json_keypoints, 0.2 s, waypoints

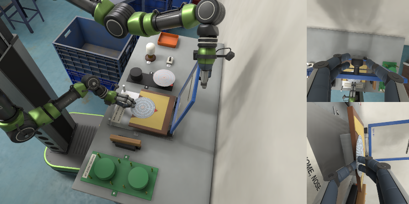R 468 -15 882, 97 -15 -21, 21 -3 98, 0, tips 0 -6 144, 12 6 146, -12 6 146. L 768 -61 1191, 20 -3 -98, -14 -99 0, 36, tips 0 27 145, 12 -26 146, -12 -26 146. Base. Camera 611 -550 1761, -3 54 -84, 99 10 3
{"right": {"points": [351.8, 3.2, 908.0, 465.5, -14.5, 872.6, 469.7, -15.1, 892.1], "thumb": [0.0, -6.1, 144.2], "index": [11.5, 6.2, 145.6], "middle": [-11.5, 6.1, 145.8]}, "left": {"points": [744.3, -57.2, 1308.9, 764.4, -88.6, 1191.5, 772.4, -33.2, 1191.3], "thumb": [0.0, 27.2, 145.0], "index": [11.5, -26.0, 146.1], "middle": [-11.5, -25.9, 146.1]}, "base": [0.0, 0.0, 0.000]}

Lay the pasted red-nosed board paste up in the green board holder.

{"right": {"points": [348.7, 3.9, 911.6, 463.3, -13.8, 879.0, 467.1, -14.4, 898.9], "thumb": [0.0, 21.3, 125.1], "index": [11.5, -16.8, 133.6], "middle": [-11.5, -16.7, 132.4]}, "left": {"points": [741.5, -56.9, 1320.9, 761.5, -88.6, 1203.5, 769.6, -32.6, 1203.4], "thumb": [0.0, 27.0, 145.0], "index": [11.5, -25.8, 146.0], "middle": [-11.5, -26.3, 146.0]}, "base": [-0.1, 0.0, 0.000]}
